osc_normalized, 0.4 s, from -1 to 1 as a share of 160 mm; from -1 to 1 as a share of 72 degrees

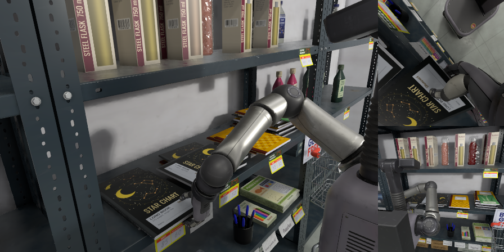R 434 149 23, 92 -1 -39, -39 0 -92, 32, tips 13 19 104, 18 64 105, 3 65 105, -10 65 102. Base. Camera -20 556 459, 68 -66 -32, -70 -71 -5

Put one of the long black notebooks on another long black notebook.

[-0.065, -0.002, -0.023, 0.002, 0.074, 0.005, 0.31, 0.000, 0.000, 0.000, -0.008, -0.028, 0.005, -0.002, -0.033, 0.001, 0.001, -0.031, 0.002, 0.000, 0.000, 0.000]
